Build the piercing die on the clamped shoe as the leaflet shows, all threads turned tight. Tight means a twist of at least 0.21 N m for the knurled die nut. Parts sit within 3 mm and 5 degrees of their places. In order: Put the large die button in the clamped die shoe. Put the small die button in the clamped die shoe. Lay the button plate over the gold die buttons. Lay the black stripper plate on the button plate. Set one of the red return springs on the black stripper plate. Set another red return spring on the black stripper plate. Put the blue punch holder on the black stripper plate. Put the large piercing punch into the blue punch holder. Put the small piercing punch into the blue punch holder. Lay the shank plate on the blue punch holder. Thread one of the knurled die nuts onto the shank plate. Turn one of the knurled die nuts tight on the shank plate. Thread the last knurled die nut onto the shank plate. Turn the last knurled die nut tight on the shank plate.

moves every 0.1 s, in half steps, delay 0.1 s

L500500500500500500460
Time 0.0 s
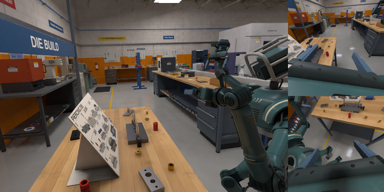C513 R619523519454575453433506574110e666541586 L559544423474516595594527521110e600605363

L494506496497496499460
L485514489494490496460
L470526477489480493460
L458536469485472489460
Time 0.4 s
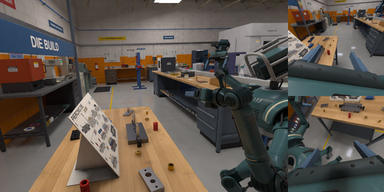C513 R619523519454575453433506574110e666541586 L556547421467521592593526527083e602604361

L454540464484468487460
L454542462484466485468
L454542462485466484500
L453542460485466484500
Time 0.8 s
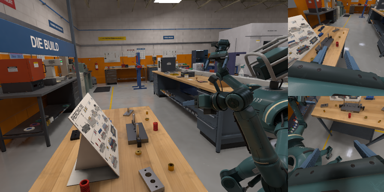C513 R619523519454575453433506574110e666541586 L546555413450535579587520546047e607602354

L455542461487466483500
L457540461489466483500
L458542462489466483500e507490489
L459544464489466483500
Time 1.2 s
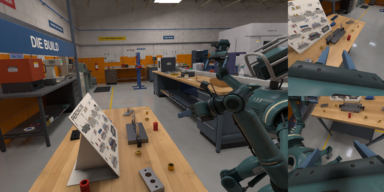C513 R619523519454575453433506574110e666541586 L537564405438548562575514564042e609599351

L461544464491466482500
L463544465493466481500
L466548466493466481500
L469550469493466481500
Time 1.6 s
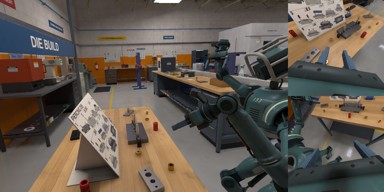C513 R619523519454575453433506574110e666541586 L530574398433560543559509580042e610597350

L473554469495464481500
L477554472497464482500
L481556477497466482500
L484558480499466479500
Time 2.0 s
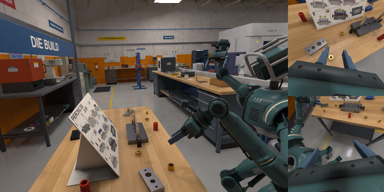C513 R619523519454575453433506574110e666541586 L525586392434571524538505592042e609597350

L490560485499466481500
L496562489501466480500
L499554492500470483500
L500542496501476487500
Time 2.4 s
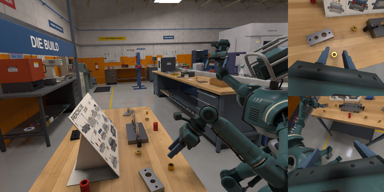C513 R619523519454575453433506574110e666541586 L523598389440580509516501599042e607599353

L501524497501486491500
L500512500
hold
hold
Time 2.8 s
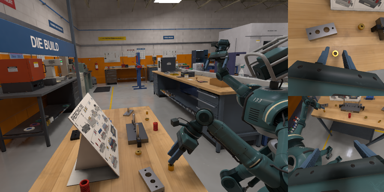C513 R619523519454575453433506574110e666541586 L523601389443582506510500600042e606600354

L500500500
L501510502
L501524504e509516501
L500534504501498502500
L499538503
L500532500500500500500
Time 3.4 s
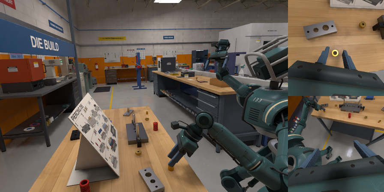C513 R619523519454575453433506574110e666541586 L523606390442582505509500600042e609603353

L500522500
L500510500
L500504500
hold
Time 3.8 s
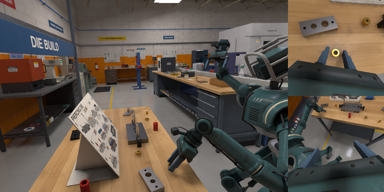C513 R619523519454575453433506574110e666541586 L523610390443582505509500600042e610604353

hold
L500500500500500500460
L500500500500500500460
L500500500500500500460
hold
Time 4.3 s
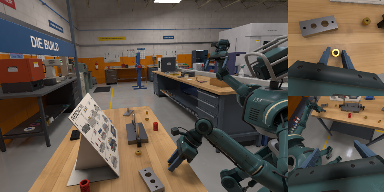C513 R619523519454575453433506574110e666541586 L523610390443582505509500600027e610604353

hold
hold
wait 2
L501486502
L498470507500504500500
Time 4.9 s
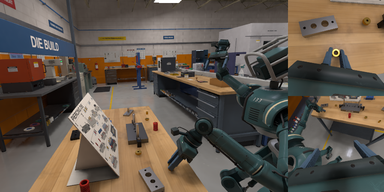C513 R619523519454575453433506574110e666541586 L523610390443582505509500600023e609604353

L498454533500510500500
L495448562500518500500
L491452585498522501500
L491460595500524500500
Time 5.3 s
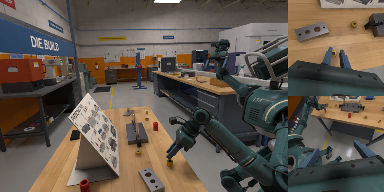C513 R619523519454575453433506574110e666541586 L522600401444582512520500598017e601601359

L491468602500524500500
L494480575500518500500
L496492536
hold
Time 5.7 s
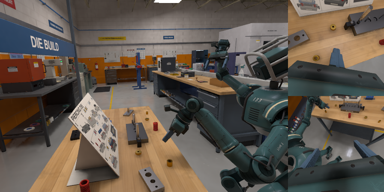C513 R619523519454575453433506574110e666541586 L521595416446582518532500595000e594599368

hold
hold
L503500484500496500540
L504502464500490500540
L505502440500482500540
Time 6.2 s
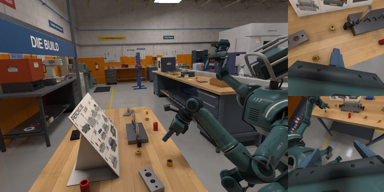C513 R619523519454575453433506574110e666541586 L521595414445582517530500595005e595599366

L508506426500478500533
L508516426500478500500
L506524438500480500500
L505526462500484500500
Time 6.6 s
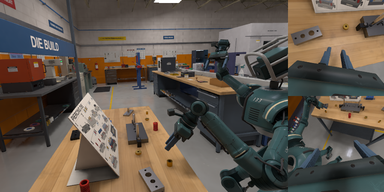C513 R619523519454575453433506574110e666541586 L523598400443582509516500599041e602599358

L503524484500490500500
L500514496500494500500
hold
L500500500
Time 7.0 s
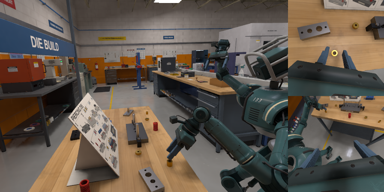C513 R619523519454575453433506574110e666541586 L523602396443582505509500600043e603600357

hold
L500502500
L498512501
L498522501
L498532501
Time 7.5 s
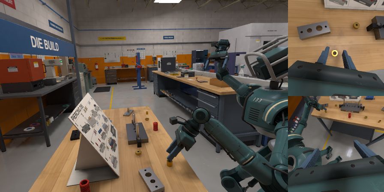C513 R619523519454575453433506574110e666541586 L523604396443582505509500600043e604601356

L500536500
L500530500502502499500
L500522500e507512502
hold
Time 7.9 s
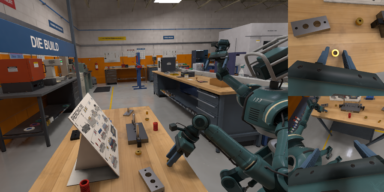C513 R619523519454575453433506574110e666541586 L523610396443582506510499600043e607604356

hold
hold
L500502500500500500460
L500502500500500500460
L500500500500500500460
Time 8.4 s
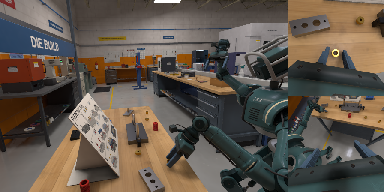C513 R619523519454575453433506574110e666541586 L523611396443582506510499600032e607604356

hold
hold
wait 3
L501486502
L500470506498502501500
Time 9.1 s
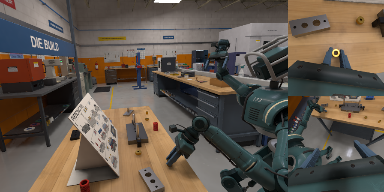C513 R619523519454575453433506574110e666541586 L523610396443582506510499600023e606604356

L497456531498510501500
L494448558500518500500
L492452582500522500500
L492460593500524500500
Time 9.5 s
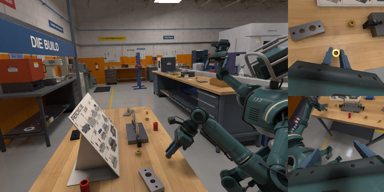C513 R619523519454575453433506574110e666541586 L522601405444582511518500598023e599600363

L492468597500524500500
L493470599500524500500
L493474599500524500500
L491474595501524502500
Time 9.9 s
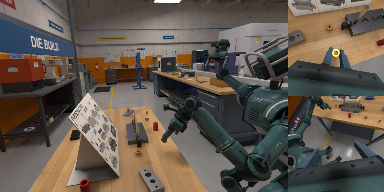C513 R619523519454575453433506574110e666541586 L520594425447582520535500594023e589597375

L494478579501520502500
L496484557500514500500e480492544
L499492530500508500500
hold
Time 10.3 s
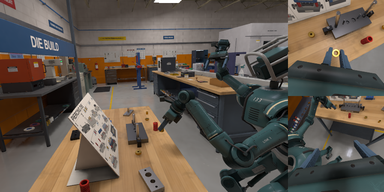C513 R619523519454575453433506574110e666541586 L519591440450582527547500588023e585595384

hold
hold
B501500501
B507499507
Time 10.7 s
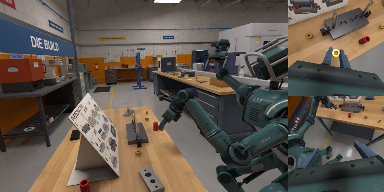C513 R619523519454575453433506574110e666541586 L519590441450582527548500588023e585595384

B518496518
B531494531
B544492543
B554492553
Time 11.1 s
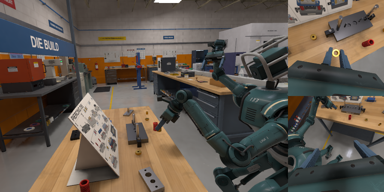C513 R607523519457575450429506570110e645541589 L512590434448582524542500591023e581595381

B560491559
B564490563
B564490564
B563491563
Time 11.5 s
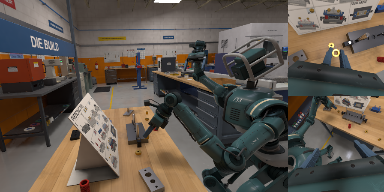C513 R574523514466575443418506557110e598541590 L495590415445582515526500597023e572595374

B557492557
B549492548
B538493538
B526495527
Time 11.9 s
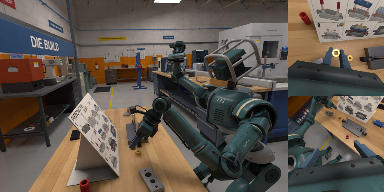C513 R545523505476575439410506543110e560541585 L483591394443582506510500599023e565595367

B513498514
hold
hold
hold
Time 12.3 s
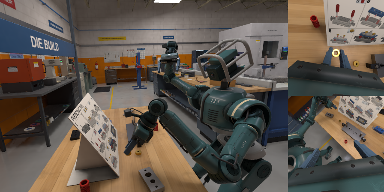C513 R539523502478575438408506540110e554541583 L481590389443582504507500600023e565595366

hold
hold
hold
L496486517500506500500
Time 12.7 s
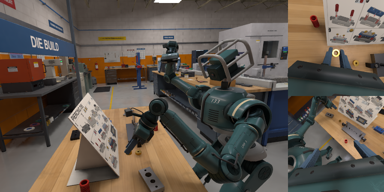C513 R539523502478575438409506540110e554541583 L481590389443582504507500600023e565595366

L487476539500512500500
L478478572500520500500
L470490597500526500500
L467500611500528500500
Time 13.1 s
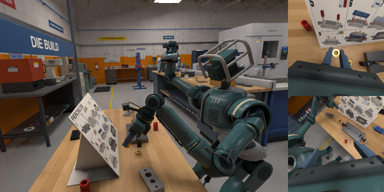C513 R539523502478575438409506540110e554541583 L477587403444582511520500598023e558591372

L468506613500528500500
L475508614501530502500e465498560
L482510616501530502500e469502561
L493512616500528500500e474504561
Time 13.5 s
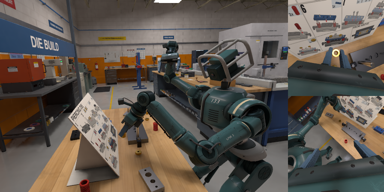C513 R539523502478575438409506540110e554541583 L471589426448582523540500592023e551590384

L501510615500528500500e478500555
L513510615500530500500
L523512613501528502500
L534514611501528502500
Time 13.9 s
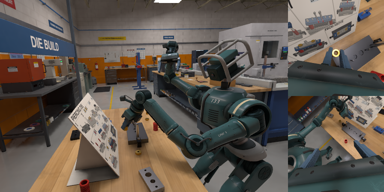C513 R539523502478575438409506540110e554541583 L473591450453582533558500582023e547591395

L540516611500530500500
L541520602500528500500
L537526593500526500500e498520546
L526530563502520499500
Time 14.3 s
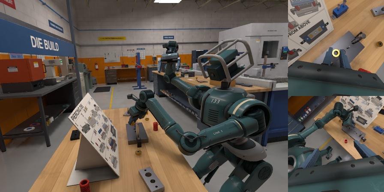C513 R539523502478575438408506540110e554541583 L481595472460582542573501568023e545593405

L515528533502514499500
L506518511
hold
L500500500
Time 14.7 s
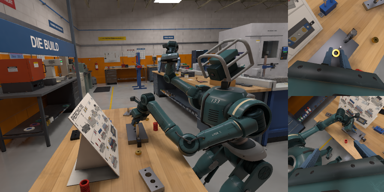C513 R539523502478575438409506540110e554541583 L483599477463581545577500564023e546596406

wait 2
L499506498501500497500
L500514500
L498522501
L500526500502500499500
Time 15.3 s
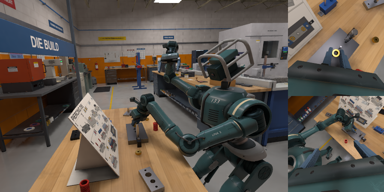C513 R539523502478575438409506540110e554541583 L483601477464582545577499564023e547597406

L500526500
L500520500
L501518497
hold
